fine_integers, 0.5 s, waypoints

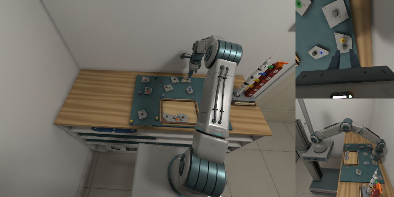R 709 -78 80, 0 1 -100, 100 -9 0, 24. Base. Camera -5 158 756, 57 6 -82, 10 -99 0
70880,-7787,7962,-23128,-21156,-19,2431,0,0,0

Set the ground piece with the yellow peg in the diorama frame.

70904,-7574,4224,-23134,-21174,-38,2431,4,0,0
